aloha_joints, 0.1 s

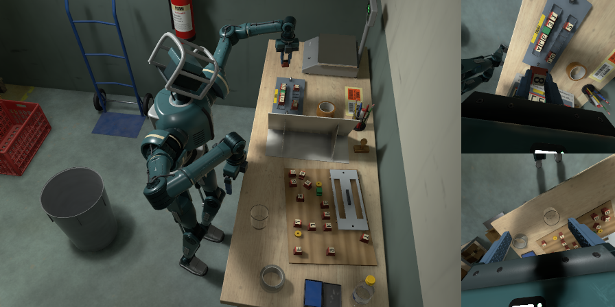R joints 131 53 -103 116 -59 98 -118, 360 -210 346, 0 0 -100, 0 100 0, 110. L joints 44 106 -29 88 102 -106 -73, 289 597 317, 0 0 -100, 89 45 0, 25. Torso joints 498. Base. Camera 735 -1030 1560, -28 58 -76, 91 40 -3
[0.768, 1.851, -0.513, 1.544, 1.772, -1.849, -1.267, 0.23, 2.293, 0.918, -1.804, 2.017, -1.033, 1.703, -2.059, 1.00, 0.498, 0.000, 0.000, 0.000]

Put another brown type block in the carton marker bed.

[0.781, 1.890, -0.706, 1.503, 1.789, -1.688, -1.416, 0.00, 2.293, 0.917, -1.804, 2.017, -1.033, 1.702, -2.058, 1.00, 0.499, 0.000, 0.000, 0.000]
